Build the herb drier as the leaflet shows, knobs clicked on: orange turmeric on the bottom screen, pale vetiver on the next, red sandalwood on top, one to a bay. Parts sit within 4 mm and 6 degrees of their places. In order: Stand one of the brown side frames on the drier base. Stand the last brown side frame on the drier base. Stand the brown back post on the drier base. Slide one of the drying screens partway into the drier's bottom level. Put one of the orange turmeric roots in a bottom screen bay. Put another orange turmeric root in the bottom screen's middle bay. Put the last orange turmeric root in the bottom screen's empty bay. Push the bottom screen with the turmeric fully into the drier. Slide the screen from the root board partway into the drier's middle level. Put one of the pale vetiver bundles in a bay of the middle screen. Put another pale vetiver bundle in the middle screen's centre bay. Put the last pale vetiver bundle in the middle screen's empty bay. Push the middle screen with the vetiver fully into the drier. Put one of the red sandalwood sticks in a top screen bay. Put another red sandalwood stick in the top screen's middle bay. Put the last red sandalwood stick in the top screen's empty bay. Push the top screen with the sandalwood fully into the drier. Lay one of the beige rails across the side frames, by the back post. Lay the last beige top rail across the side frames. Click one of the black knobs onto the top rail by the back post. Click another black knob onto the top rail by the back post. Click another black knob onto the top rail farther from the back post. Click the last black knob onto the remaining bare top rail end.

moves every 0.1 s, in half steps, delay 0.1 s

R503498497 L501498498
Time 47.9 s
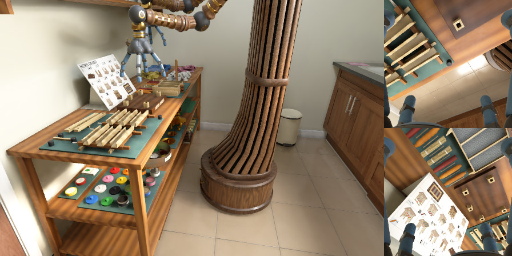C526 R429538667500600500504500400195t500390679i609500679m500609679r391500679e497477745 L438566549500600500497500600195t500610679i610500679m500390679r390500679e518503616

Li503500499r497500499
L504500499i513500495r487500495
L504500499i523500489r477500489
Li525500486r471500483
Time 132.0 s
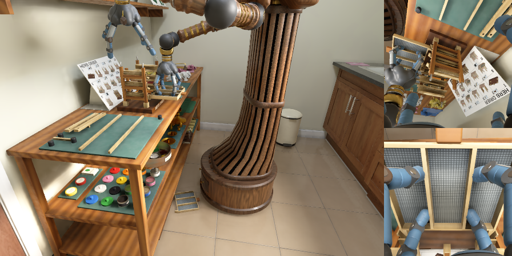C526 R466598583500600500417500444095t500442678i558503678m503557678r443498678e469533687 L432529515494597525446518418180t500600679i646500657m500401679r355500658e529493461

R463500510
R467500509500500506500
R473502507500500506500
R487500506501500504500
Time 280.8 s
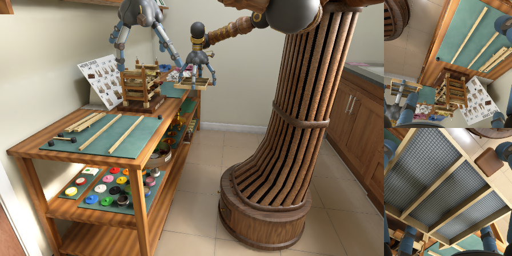C526 R509581579500600501479501402191t500395679i601500679m500605680r398500679e525535678 L463527445494597525446518418180t500600679i646500657m500401679r354500658e559492391

R431450496e468418496
R426462502e471386508 L503496503
R424474509498502501500e483418507
R429484513e491464496
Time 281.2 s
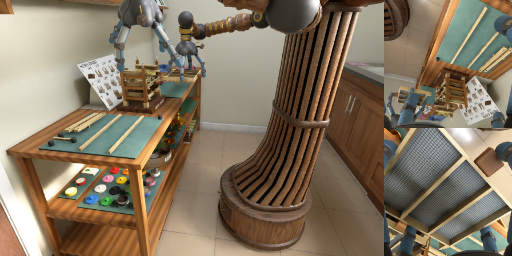C526 R493570577500600501479501402191t500395679i601500679m500605680r398500679e517516677 L463527445494597525446518418180t500600679i646500657m500401679r354500658e559492391

R444492514
R461496511
R483498505
R497498503
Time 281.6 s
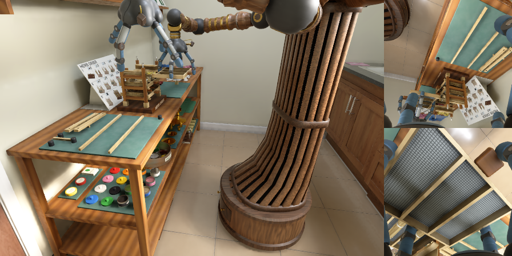C526 R480568579501600500478500402191t500395679i601500679m500605680r398500679e516512676 L463527445494597525446518418180t500600679i646500657m500401679r354500658e559492391

hold
hold
hold
hold
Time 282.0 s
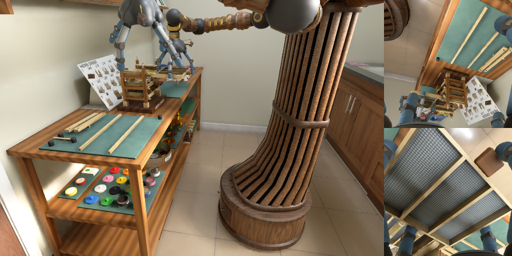C526 R480568580500600500478500402191t500395679i601500679m500605680r398500679e516512676 L463527445494597525446518418180t500600679i646500657m500401679r354500658e559492391

hold
R505498503
hold
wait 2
R487498506
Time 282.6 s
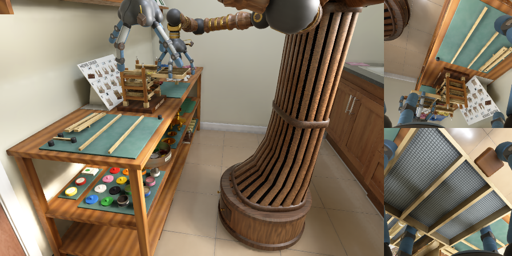C526 R480568580500600500478500402191t500395679i601500679m500605680r398500679e516512676 L463527445494597525446518418180t500600679i646500657m500401679r354500658e559492391

R474498509499498502500
R465498510
R461500511500500500500t499512503i486501502
R460500511
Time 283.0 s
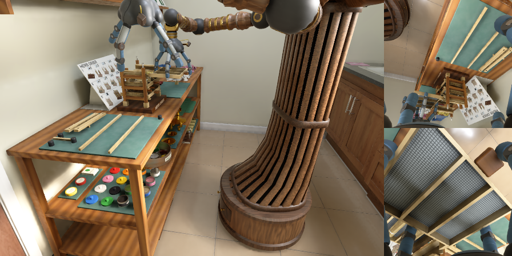C526 R475568581500600500479499402191t500395679i601500679m500605680r398500679e516512676 L463527445494597525446518418180t500600679i646500657m500401679r354500658e559492391

R460498511e494492493
R463498510499500504500e493490491
R465500510502500506500e493496491
R469502509502500506500e493498491
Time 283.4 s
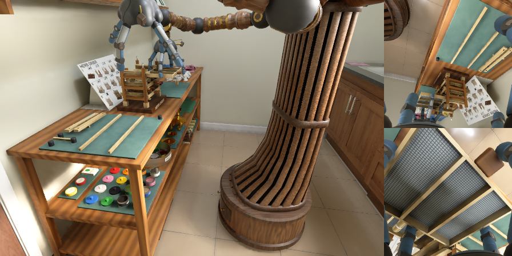C526 R465568583500600500479500402191t500395679i601500679m500605680r398500679e515510675 L463527445494597525446518418180t500600679i646500657m500401679r354500658e559492391

R473502507500500506500e497498497
R485500506
hold
R502498501501500502500
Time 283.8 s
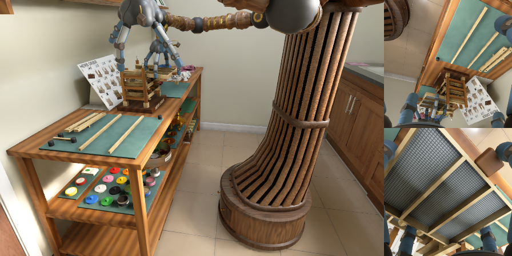C526 R459569584497600500479500402191t500395679i601500679m500605680r398500679e514509674 L463527445494597525446518418180t500600679i646500657m500401679r354500658e559492391

hold
Rt499509502i490501502m500487503r509499502
Rt500503501i497500501m500496501r503500501
Rt500499500i501500500m500501500r499500500
Rt500499500i501500500m500501500r499500500
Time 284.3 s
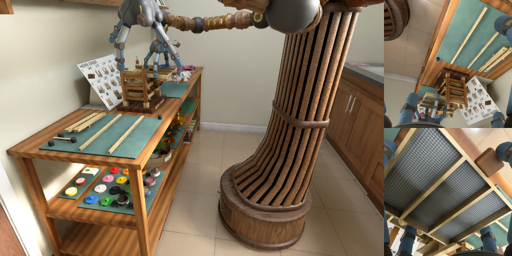C526 R459569584496600501479500402193t500394679i602500678m500606679r397500679e514509674 L463527445494597525446518418180t500600679i646500657m500401679r354500658e559492391

Rt500498500i502500500m500501500r498500500
Rt500498500i502500500r498500500
Rt500496500i504500500m500500501r496500500
R503500503t500498500
hold
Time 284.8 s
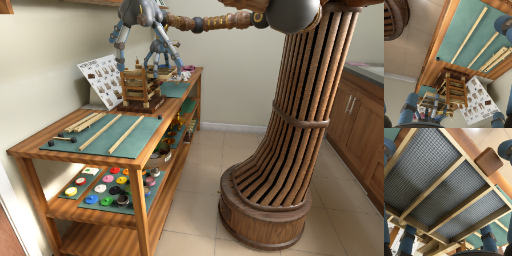C526 R459568584496600501479500402195t500391679i605500678m500608679r394500679e514509674 L463527445494597525446518418180t500600679i646500657m500401679r354500658e559492391

Ri502500500
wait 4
R502498501
R502490501
R502482501
